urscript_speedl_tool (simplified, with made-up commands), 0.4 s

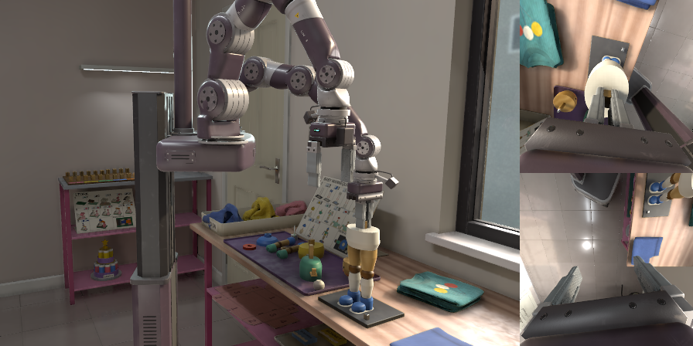R 158 165 1010, 0 100 0, 78 0 63, 94. L 304 346 1316, 0 100 -1, -85 0 -52, 13. Base. Camera 606, 0 15 99, 100 -1 0

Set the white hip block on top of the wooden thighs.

right: speedl(in_tool([0.000, 0.000, 0.000, 0.00, 0.00, 0.00]), a=5)
right: rq_move(0)
left: speedl(in_tool([-0.002, 0.000, 0.002, 0.00, -0.01, 0.00]), a=5)
left: rq_move(190)
set_base([0.000, 0.000, 0.000])
